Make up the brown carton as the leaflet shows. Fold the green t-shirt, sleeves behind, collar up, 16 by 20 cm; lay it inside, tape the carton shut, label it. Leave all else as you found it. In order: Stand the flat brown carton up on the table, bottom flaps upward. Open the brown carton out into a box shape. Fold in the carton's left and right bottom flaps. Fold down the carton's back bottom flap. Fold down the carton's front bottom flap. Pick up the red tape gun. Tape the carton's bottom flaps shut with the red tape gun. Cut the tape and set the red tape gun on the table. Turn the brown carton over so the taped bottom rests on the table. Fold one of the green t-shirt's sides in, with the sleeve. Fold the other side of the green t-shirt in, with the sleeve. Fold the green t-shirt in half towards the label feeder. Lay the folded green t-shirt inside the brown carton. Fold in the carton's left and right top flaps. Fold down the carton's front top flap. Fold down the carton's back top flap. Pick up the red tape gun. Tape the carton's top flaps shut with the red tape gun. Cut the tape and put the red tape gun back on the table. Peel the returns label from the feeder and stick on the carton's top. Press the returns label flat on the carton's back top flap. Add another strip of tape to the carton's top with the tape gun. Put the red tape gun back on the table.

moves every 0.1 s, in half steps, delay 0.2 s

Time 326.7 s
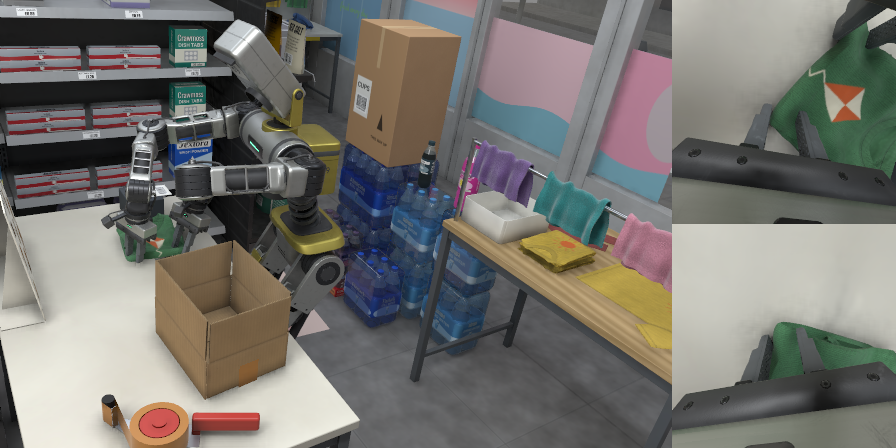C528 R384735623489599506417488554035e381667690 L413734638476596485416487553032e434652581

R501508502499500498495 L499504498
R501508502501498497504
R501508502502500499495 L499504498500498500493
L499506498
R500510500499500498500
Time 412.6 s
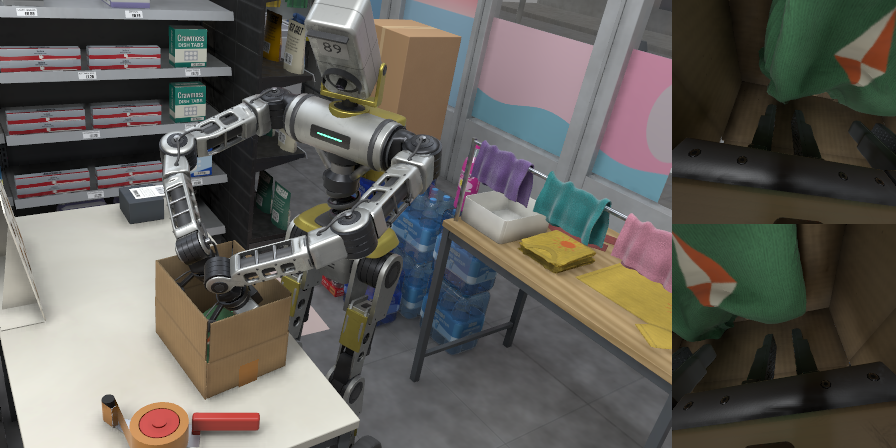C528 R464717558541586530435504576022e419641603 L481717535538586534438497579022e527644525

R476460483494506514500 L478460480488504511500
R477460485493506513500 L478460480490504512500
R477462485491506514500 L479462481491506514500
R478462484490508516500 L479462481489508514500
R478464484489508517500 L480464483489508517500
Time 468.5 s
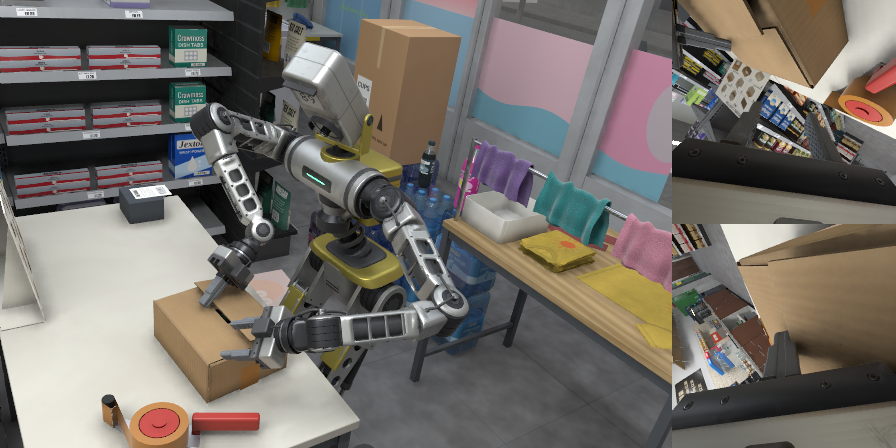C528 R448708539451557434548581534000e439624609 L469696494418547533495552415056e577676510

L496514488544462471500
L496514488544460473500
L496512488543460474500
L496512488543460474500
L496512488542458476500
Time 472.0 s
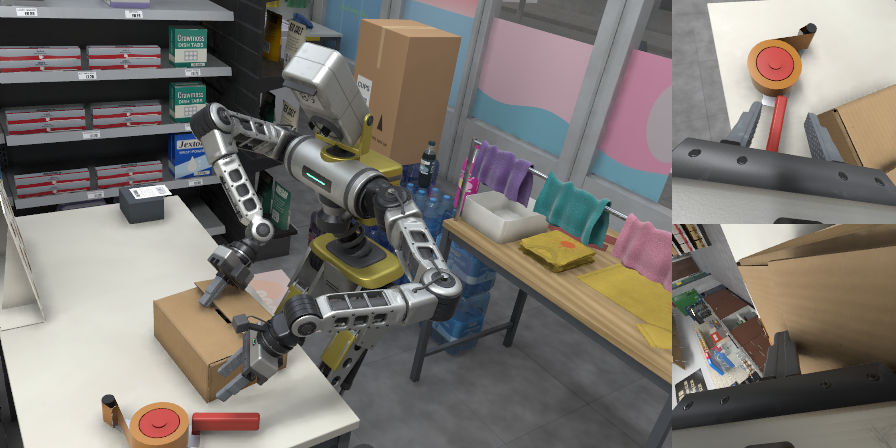C528 R448708539451557434548581534000e439624609 L470706473436577492488500599056e571664506

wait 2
L491534500500498500497
L484568499
L483580498501500502495
L485576497501500502495
L486564498
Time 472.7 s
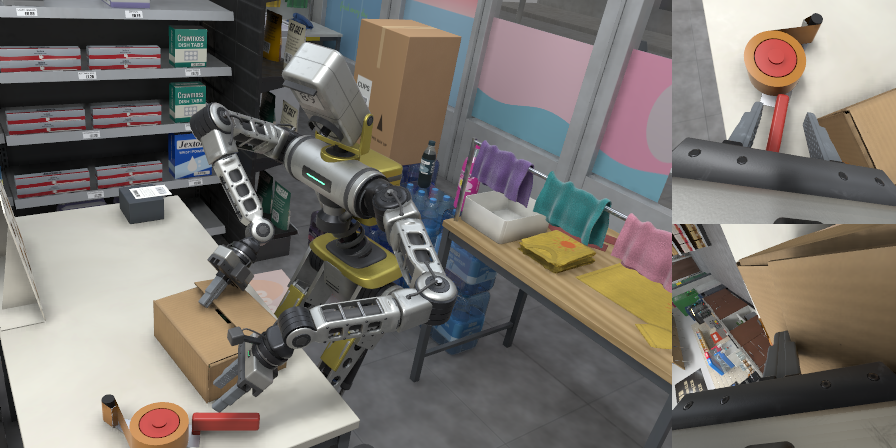C528 R448708539451557434548581534000e439624609 L467717473436576492487500599050e568668506

L484552499
L486546498
L487542497
L493526499
L497510499500500500497
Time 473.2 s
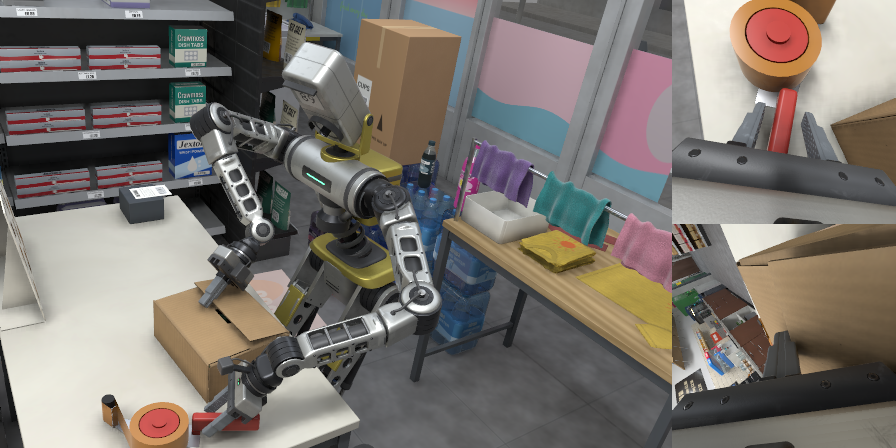C528 R448708539451557434548581535000e439624609 L463732473436576492487500599048e562674506

L500500500500500500497
L500500500500500500460
L499500498499500498460
L499500498499500498479
hold
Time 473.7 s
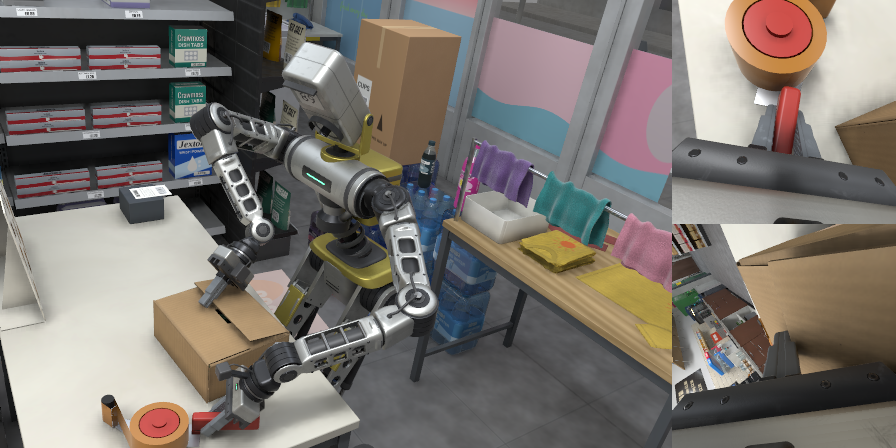C528 R448708539451557434548581534000e439624609 L463733473436576492487500599022e562675506

hold
L500500500
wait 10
R500504500 L499498498
Re499504503 Le501498497
Re500506504 L499498498500500500500e503502496
Re500508509 L502498499e505510497
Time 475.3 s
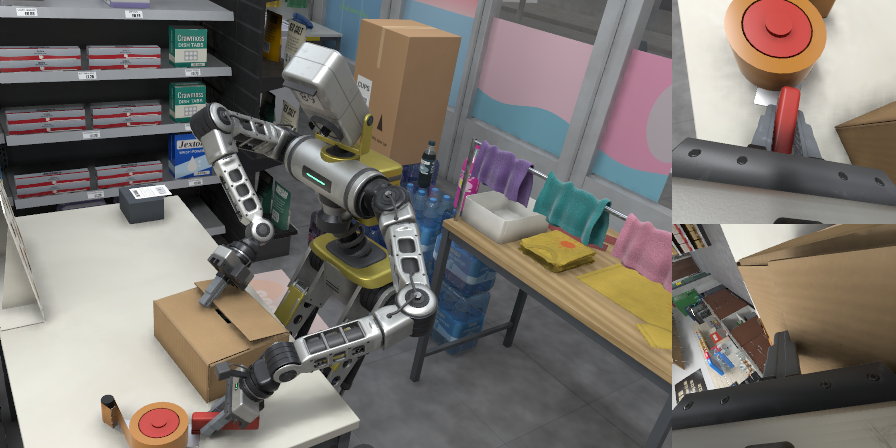C528 R448708539451557434548581535000e439625609 L462733473436576492487500599022e561675506

Re499510512 Le505516497
Re500512513 Le507520496
Re501512515 Le505522497
Re502514517 Le505524497
R500504500500500500500e502514517 Le505526497
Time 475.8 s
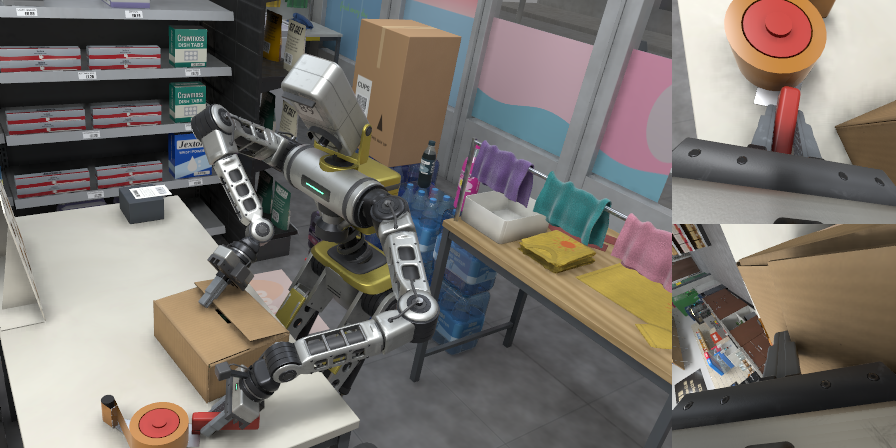C528 R448708539451557434548581535000e439627613 L463733473436576492487499599022e563679505

Re502516517 Le505526497
Re502516517 Le504524498
Re501514515 Le504522498
Re502512513 Le502518499
Re501512511 L497500499e502514499
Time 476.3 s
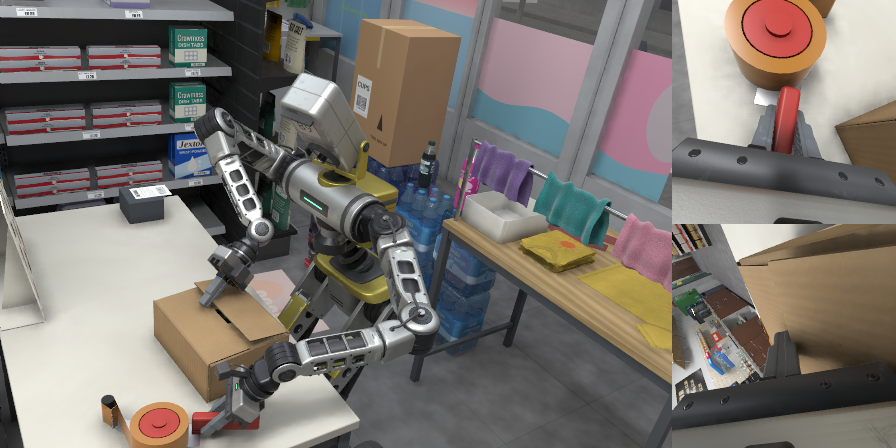C528 R448708539451557434547581534000e440630618 L463733473436577492487499599022e564686505

R500506500 Le502508499
L500500500
hold
hold
hold
Re493508499
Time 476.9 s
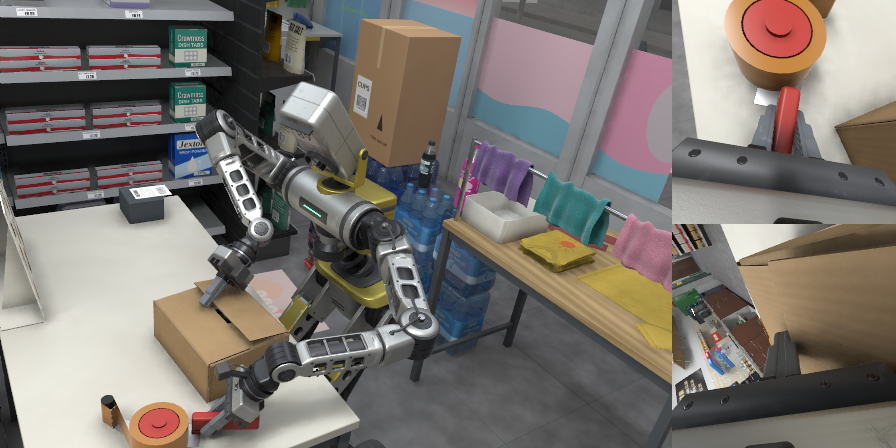C528 R448708539451557433547581534000e440632619 L463733473436577492487499599022e564688505

R502506499e470532502
Re446558505
Re441574503
Re446574505
Re454580503
Re458584506
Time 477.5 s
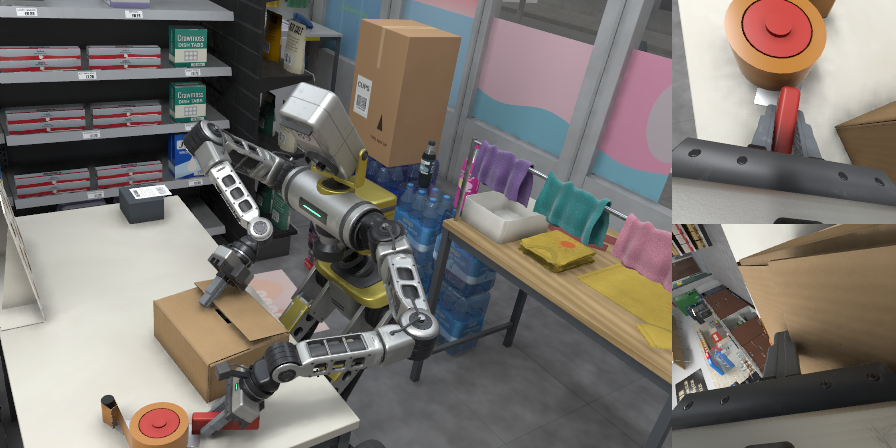C528 R448708539451557434547581534000e428646620 L463733473436577492487499599022e564688505

Re466586504
Re474588502
Re481588503
Re487586505
Re494588505
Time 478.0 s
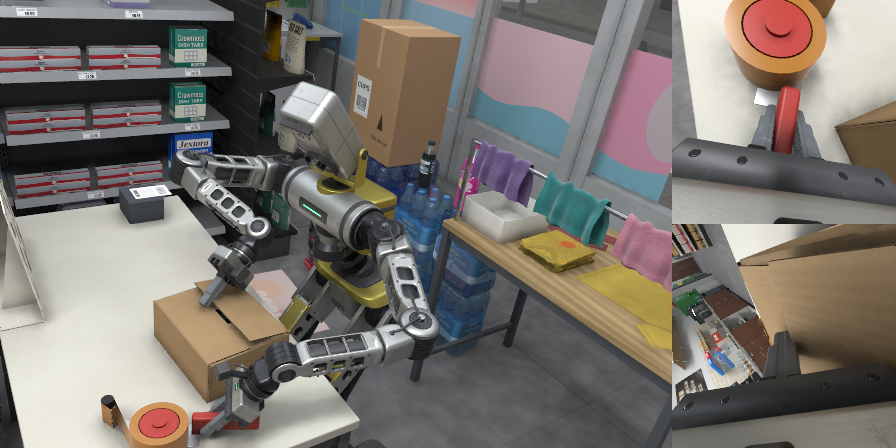C528 R448708539451557434547581534000e420668621 L463733473436577492487499599022e564688505

Re503592501
Re506614504
Re513598504
Re516570501
R498506501
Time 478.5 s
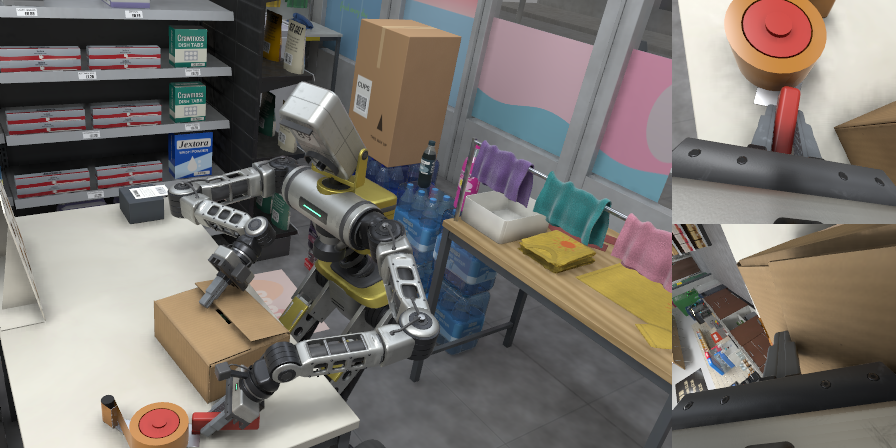C528 R448708538451557433547581534000e421691621 L463733472436577492487499599022e564688505

hold
hold
hold
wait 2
L500484500
L500470500
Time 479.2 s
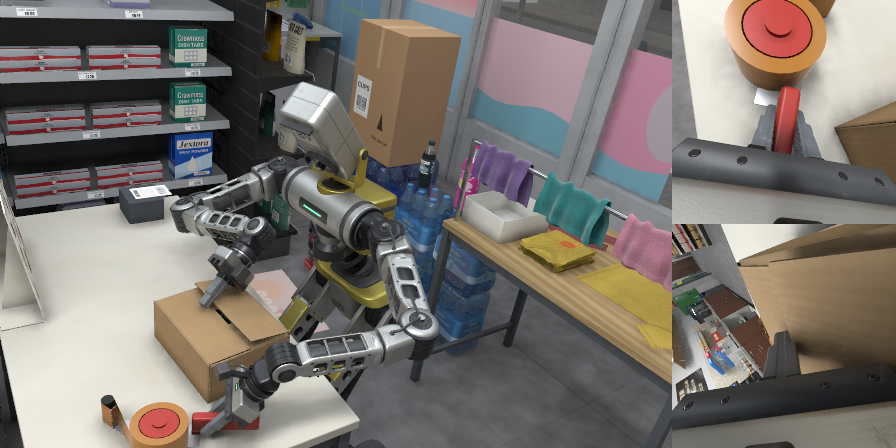C528 R448708538451556433547581534000e423695621 L463733472436576492487500599022e564688505

L497460499
L500456500
L504438498494504501500
L506422499487510502500
L507414501485512501500
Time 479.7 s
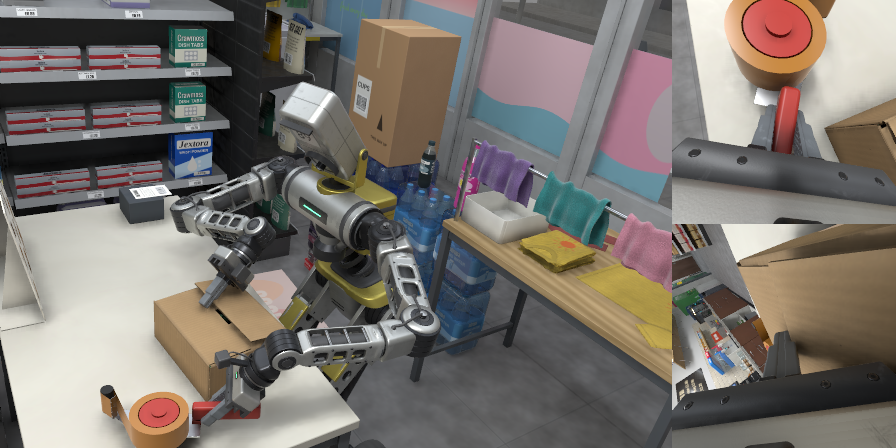C528 R448708538451556433547581534000e423695621 L463722472437578492488501599022e564685504

L509416500487512500500
L506414499487512500500
L508418498487512500500
L512432501481516498500
L515450503477520498500
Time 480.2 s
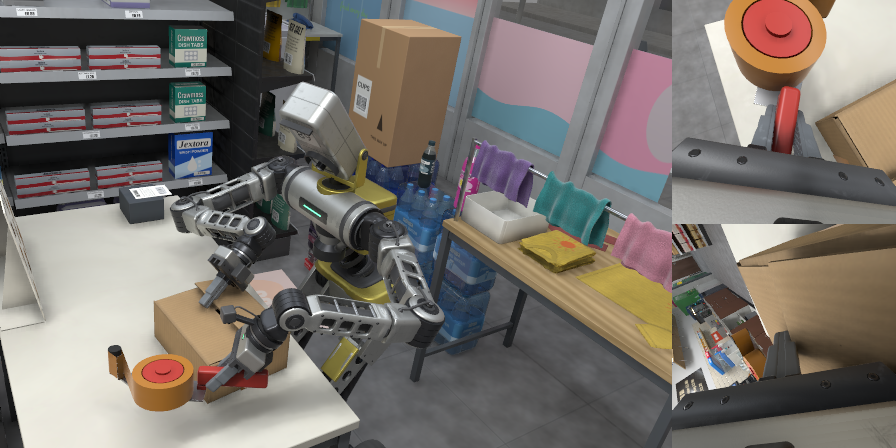C528 R448708538451556433547581534000e423695621 L465700473438578490501514599022e564678504

L515458503474522498500
L515458503474522498500
L513458504476522497500
L515456503476522497500
L516458505474524498500
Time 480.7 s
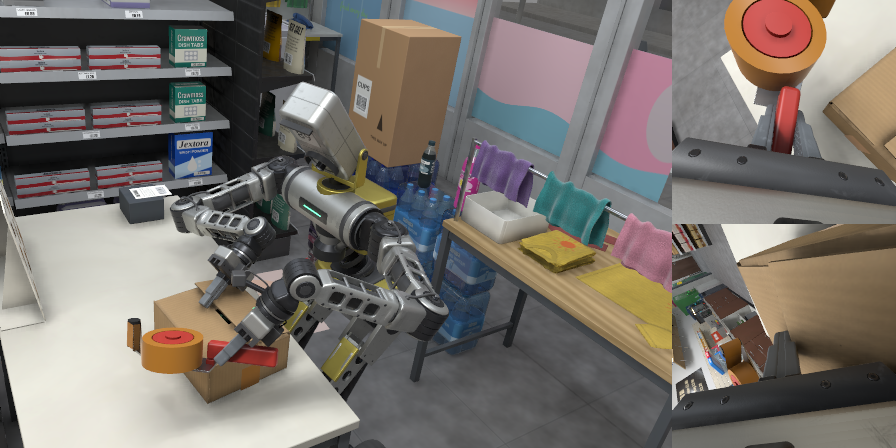C528 R448708538451556433547581534000e423695621 L470688474439578485522535591022e565674504

L516458505474524498500
L515456503476522497500
L515456503477522498500
L513456504477522498500
L516456505476522497500
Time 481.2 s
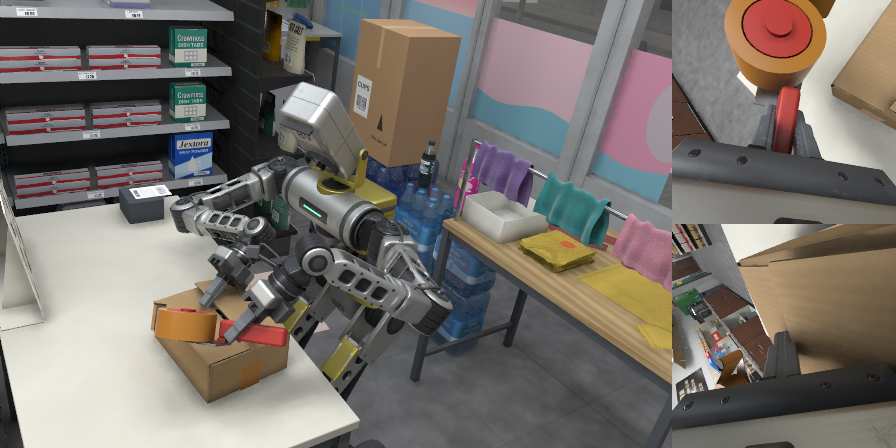C528 R448708538451556433547581534000e423695621 L474676475440577480543553573022e567671504

L514456506474522498500
L515458503474522498500
L515456503476522497500
L513458504477522498500
L509466509476522497500
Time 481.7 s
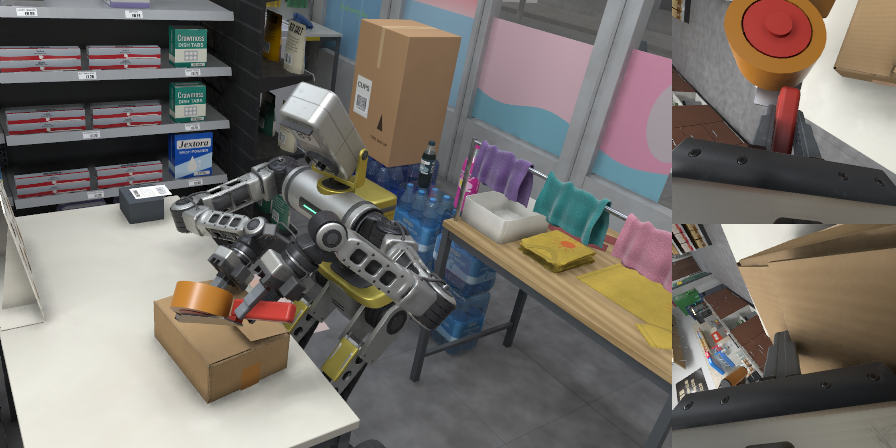C528 R448708538451556433547581534000e423695621 L479665476439575475560565547022e568668505

L505476511477522494500
L502480513477522494500
L501482511476522497500
L502480513476522497500e508492503
L502480513478522496500e508492503
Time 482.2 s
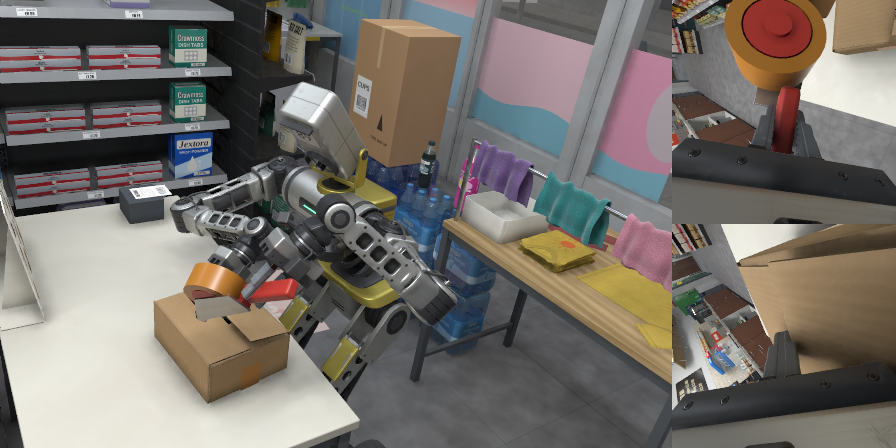C528 R448708538451556433547581534000e423695621 L480658479438573470572568516022e568666505

L500480513478522496500e501490502
L501480511478522496500
L502480513478522496500
L502480513477522494500
L502480513477522494500
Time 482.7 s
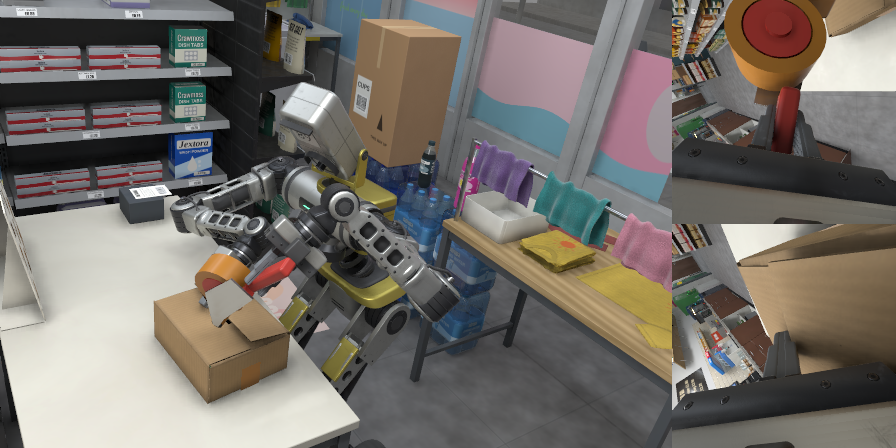C528 R448708538451556433547581534000e423695621 L481653482436570468576563485022e569664505

L500482513478522496500
L500488509487512497500
L501494502
L500498500501500502500
hold
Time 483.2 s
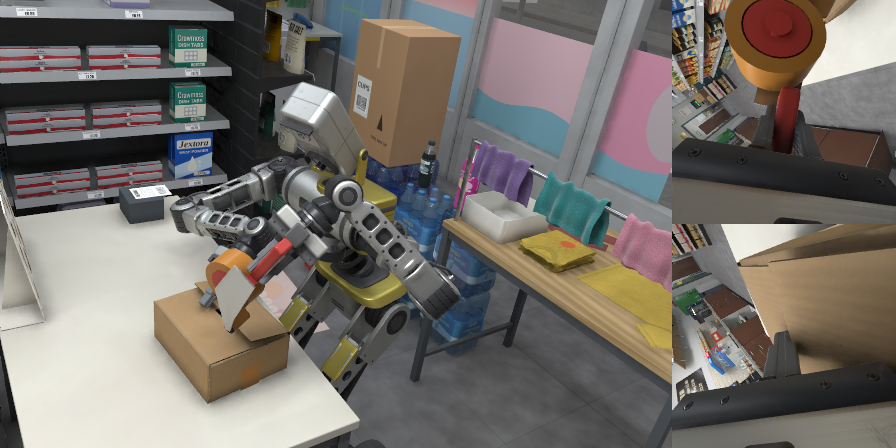C528 R448708538451556433547581534000e423695621 L481650485435568466576555464022e569663506

L500496500500502500500
L500490504490510498500
L501484511480518497500
L503480514477522494500
L502480513477522494500
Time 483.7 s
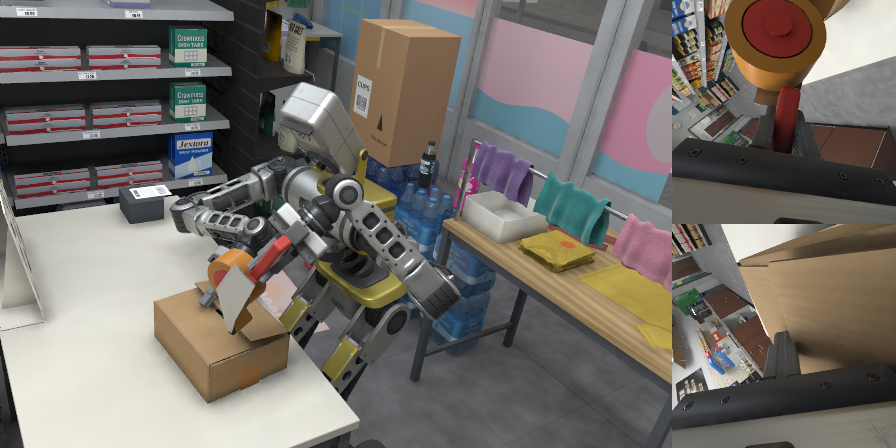C528 R448708538451556433547581534000e423695621 L481648485434567465574549454022e569663506

L500480513477522494500
L500480513477522494500
L500480513477524494500
L498482517477522494500
L475488531481512494500
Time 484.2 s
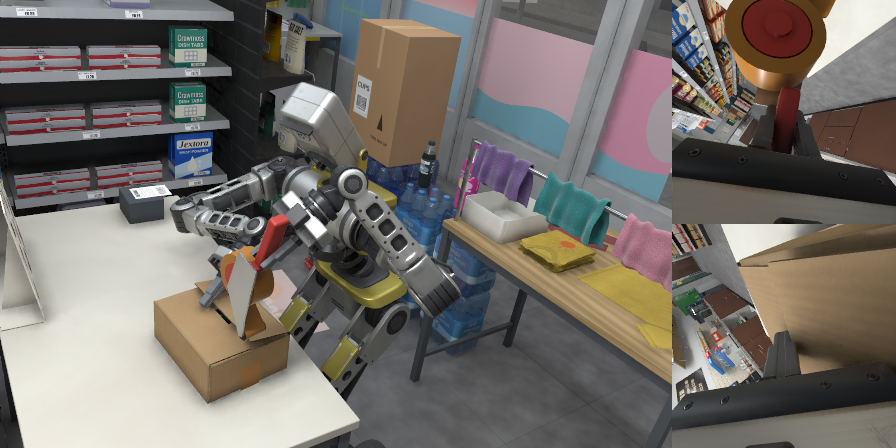C528 R448708538451556433547581534000e423695621 L482643489431564465564530429022e569661506

L451496545487504493500
L439500552489500492500
L439498552489500492500
L439498552491500491500e437464508
L439500552491500491500
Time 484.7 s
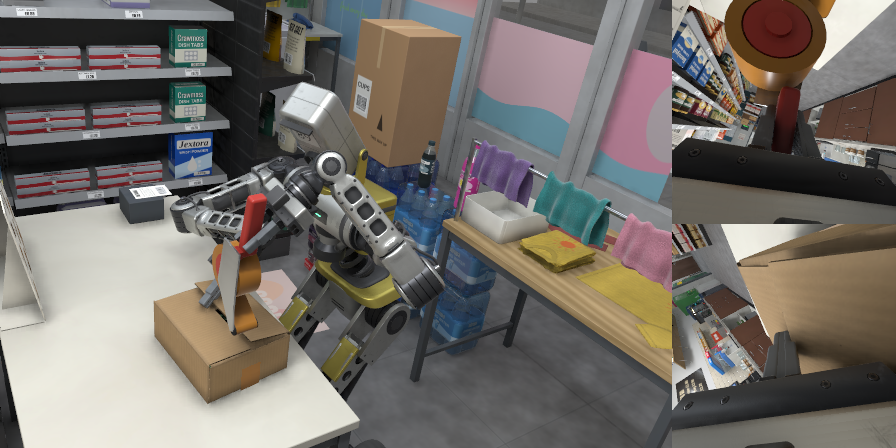C528 R448708538451556433547581534000e423695621 L470642500434563459562514423022e556656506

L442498553489500492500
L440500553489502492500
L440498553489500492500
L442500553489500492500
L442502561490500494500
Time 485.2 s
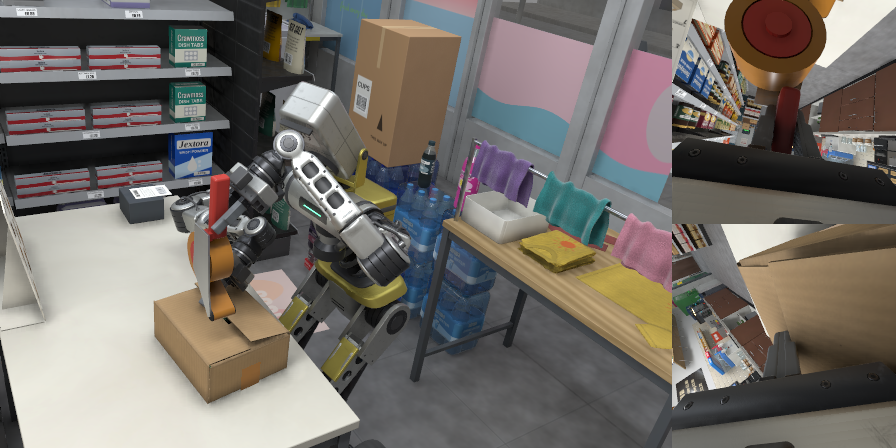C528 R448708538451556433547581534000e423695621 L453642515440565452562500422022e537647510

L443506568493500495500
L444506571494500496500
L446508570494500496500
L444508571493502495500
L444506574493502495500
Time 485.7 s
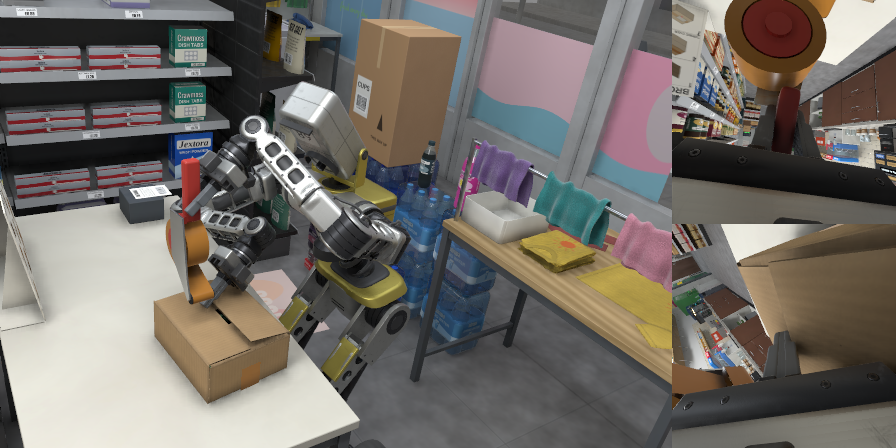C528 R448708538451556433547581534000e423695621 L437644533444564447562490423022e518640521

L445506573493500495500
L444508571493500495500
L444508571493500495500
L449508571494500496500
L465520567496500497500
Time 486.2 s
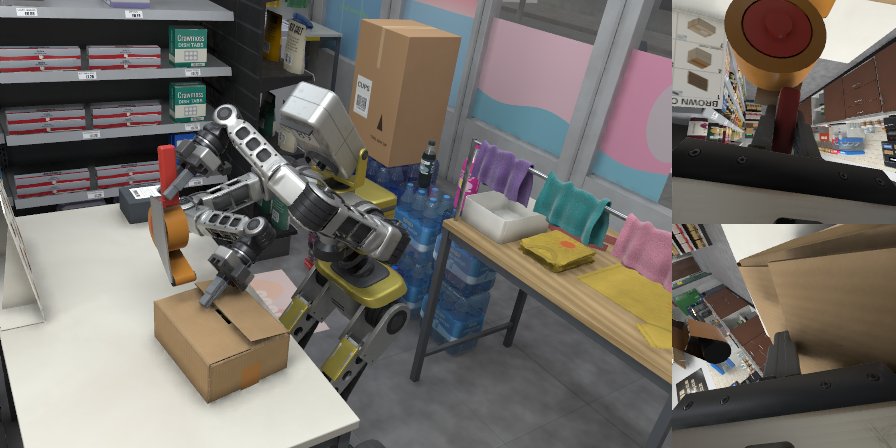C528 R448708538451556433547581534000e423695621 L421647553448563443561481423022e501636540

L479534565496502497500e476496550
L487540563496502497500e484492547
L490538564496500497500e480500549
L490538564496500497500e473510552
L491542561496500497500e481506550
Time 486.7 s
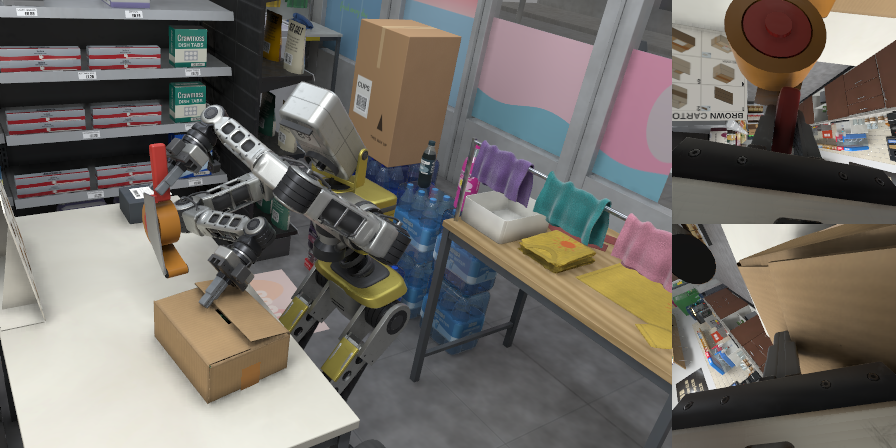C528 R448708538451556433547581534000e423695621 L414656571449562441561477424022e494636555

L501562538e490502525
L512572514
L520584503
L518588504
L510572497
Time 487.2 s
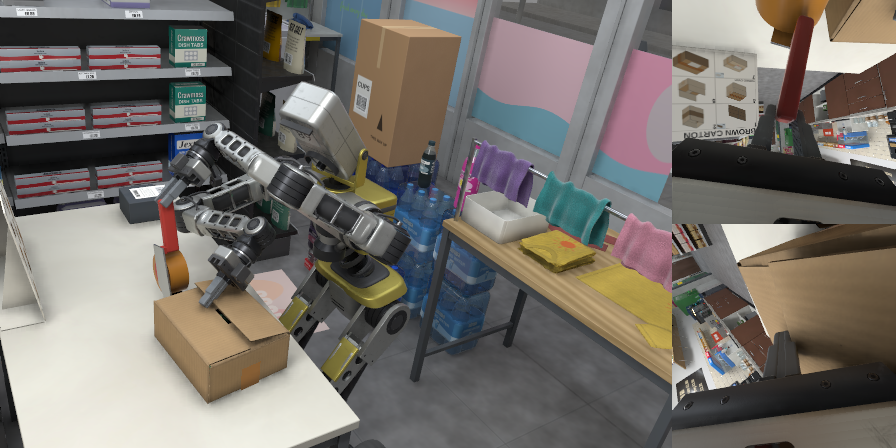C528 R449708538452556433547581534000e423695621 L415671580449560438560473425024e491639560

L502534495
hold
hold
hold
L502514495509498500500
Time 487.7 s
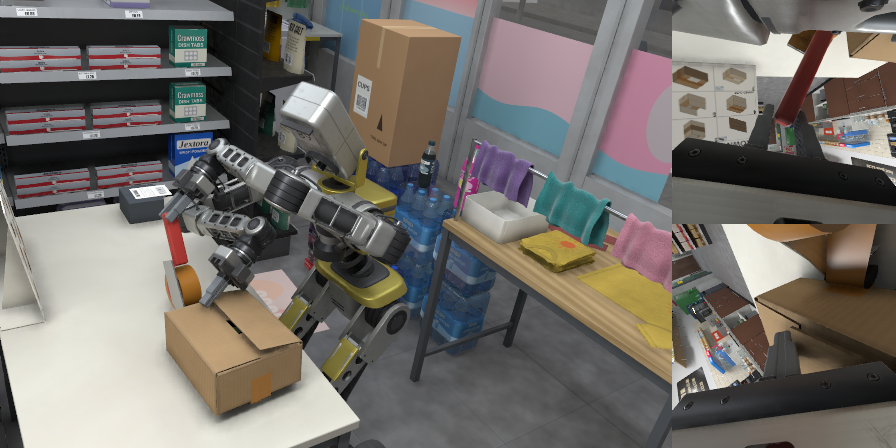C528 R449708538452556433547581534000e423695621 L417678581450560438560472425027e489641559

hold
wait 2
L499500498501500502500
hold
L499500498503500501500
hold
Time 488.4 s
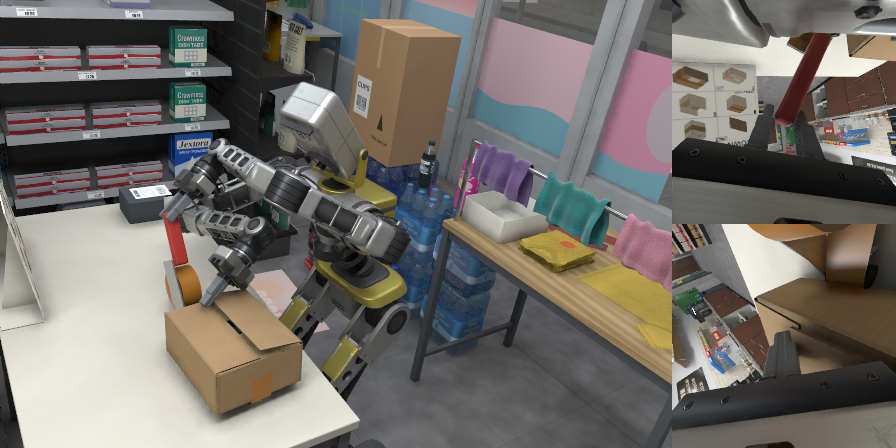C528 R449708538452556433547581534000e423695621 L417678581449559437559471425027e490641559

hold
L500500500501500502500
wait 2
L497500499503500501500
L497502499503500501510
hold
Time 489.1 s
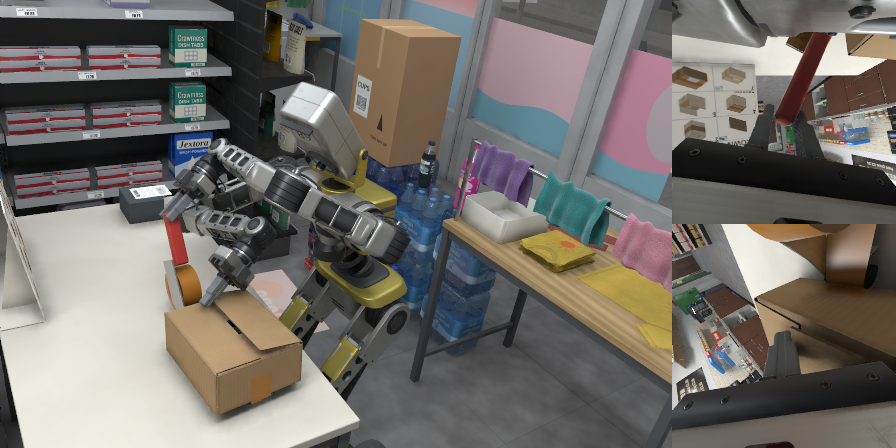C528 R449708538452556433547581534000e423695621 L417678581450559437559470425027e490641560

hold
hold
L499500498500500500500
hold
L500500500
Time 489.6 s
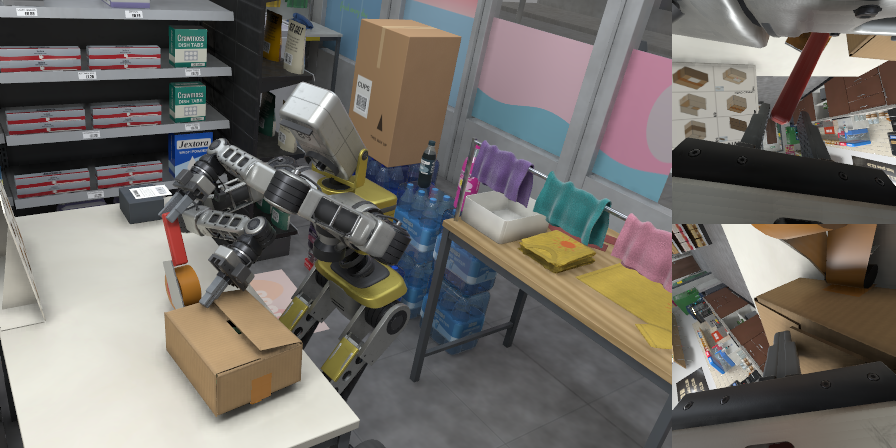C528 R449708538452556433547581534000e423695621 L417678581449559437559471425037e490641559

hold
L501502497
R498508501502504499500 L506512490504498495500
R500508500502508499500e503486489 L511522483506496490500
R499508498504510498500e503480487 L513522482503498487500
R499508498504510498500e504482487 L514516484500500487500
R500508500503510501500e508484485 L516512483498498487500
R500508500503510501500e510486484 L517510480498498487500
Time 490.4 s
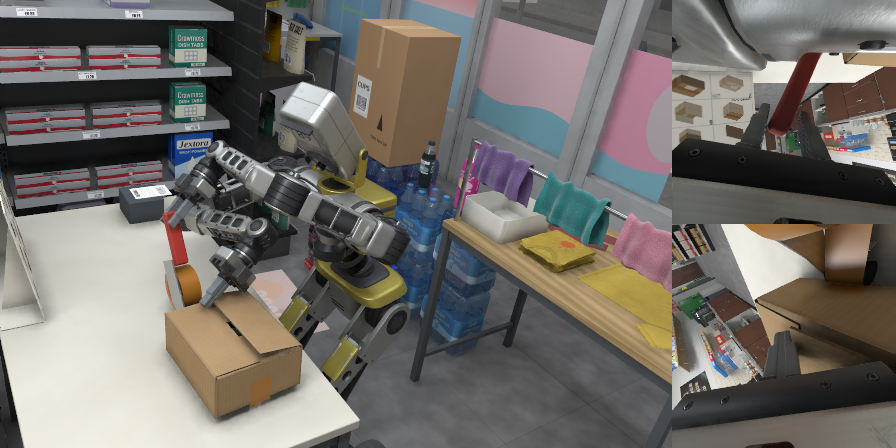C528 R449708538448557436549581532000e424691619 L419681578454564438558469425037e490642556

R502508499502510499500e511490483 L515510481498498487500
R502506499502510499500e511498486 L513510482498498487500
R500506500504510498500 L513508482501498493500
R500506500502510499500 L515506481504498495500e511490483
R500506500502510499500 L515506481504498495500e513488482
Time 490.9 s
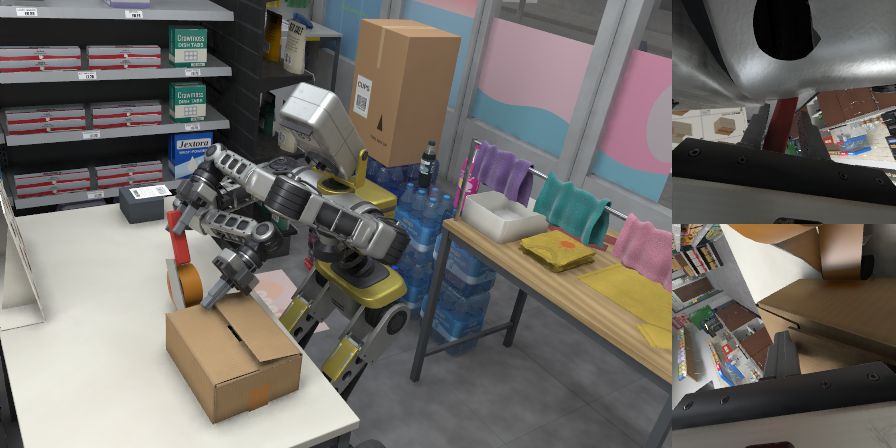C528 R449708537442556440551581527000e426689615 L423684574462568437555461426037e491642553

R501506502502508499500 L512504485505498497500
R501506502502506499500 L506504490
hold
hold
L502502499
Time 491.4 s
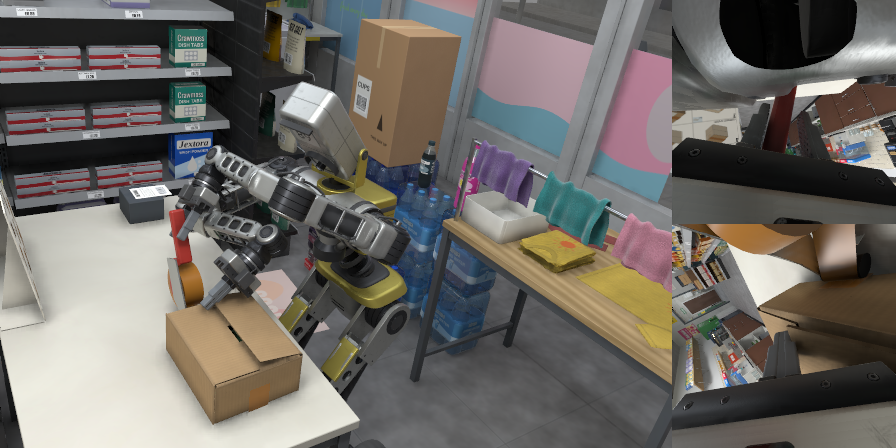C528 R449708537438556445553582524000e428689612 L426685570465571439555463425037e493641550

L505504493503500501500
L511506486506500499497e513492482
L514506484509498500500
L514506484509498500500
L512508485508500503500
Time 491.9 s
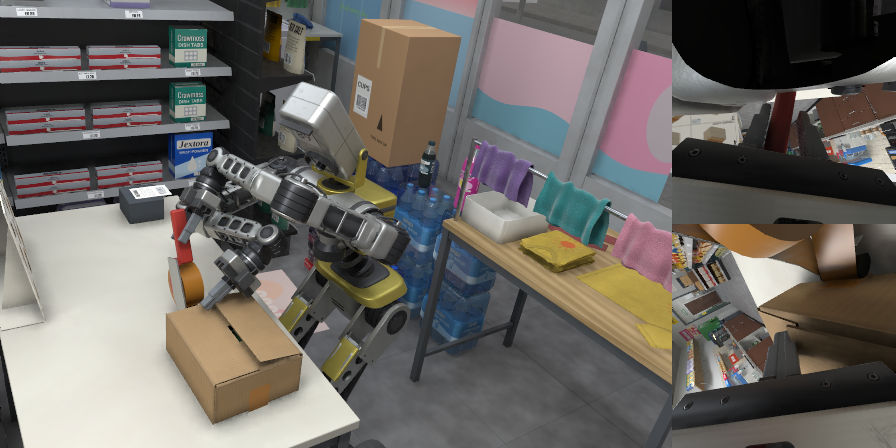C528 R449708537438556445553582524000e428689612 L428686568465573441556466425034e495640547

L511508483507500505500
L511508483507500505500
L511508486507500505500
L506504490
hold
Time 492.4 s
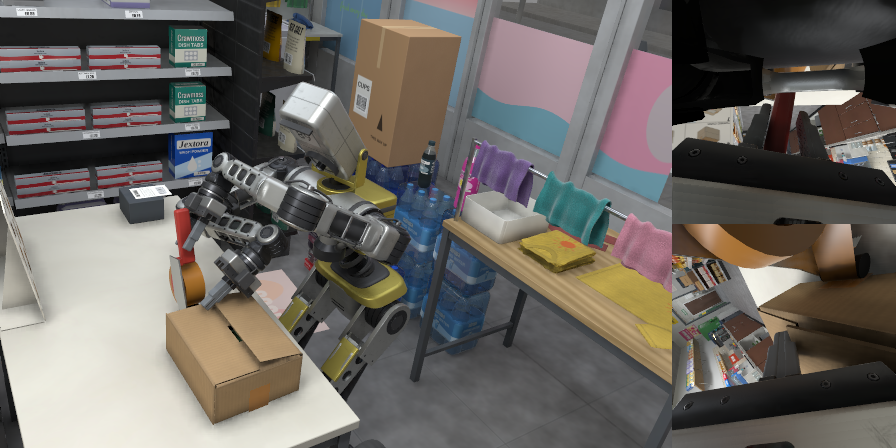C528 R449708537438556445553582524000e428689612 L431688564462575446557474422034e499641539

hold
L500500500500500500466
hold
L498500501
hold
hold
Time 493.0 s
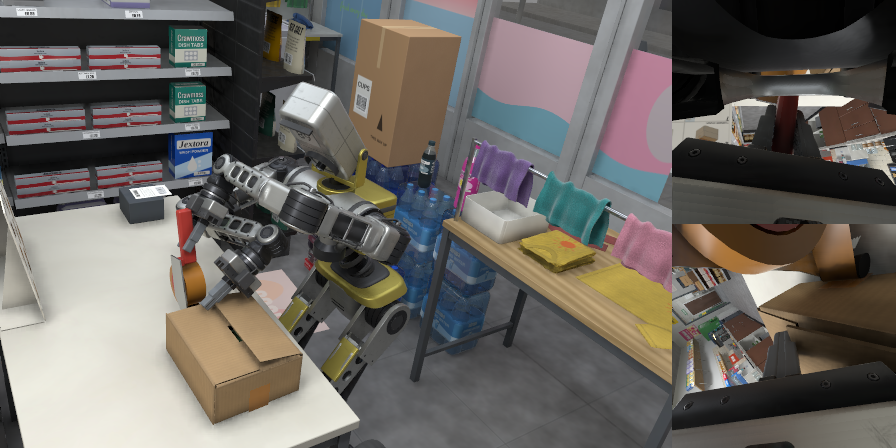C528 R449708537438556445553582524000e428689612 L432688564462576447557474422022e499641539

hold
L498500501
hold
L498502501
hold
L498502501
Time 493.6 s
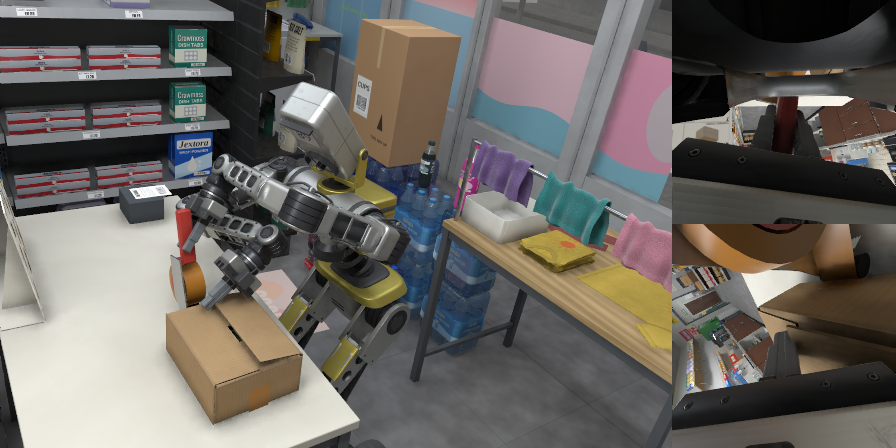C528 R449708537438556445553582524000e428689612 L431688564462575446557473423022e499641539

L498500501
hold
hold
L500496500504504503500
R500508500e495490503 L504492498505504502500
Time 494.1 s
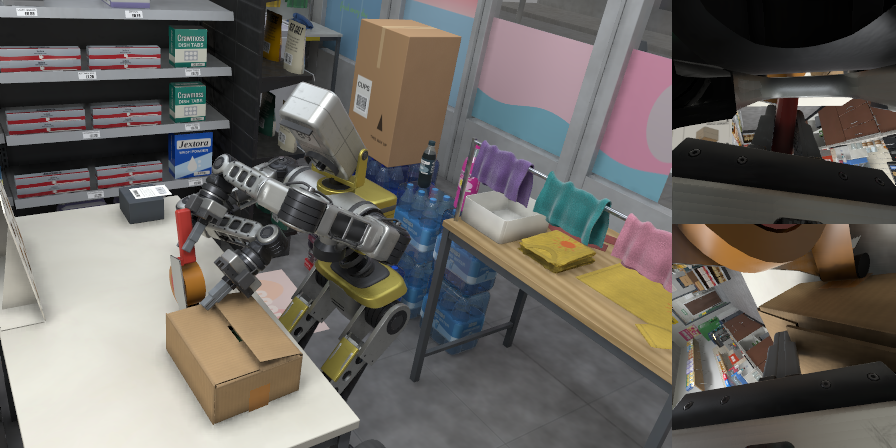C528 R449708537438556445553582524000e428689612 L431688564463575446557473423022e499641539

Re495486503 L505490497504504500500
R501508502e495488503 L506488499502504499500
Re496492502 L504488500
L504484498
L504484498
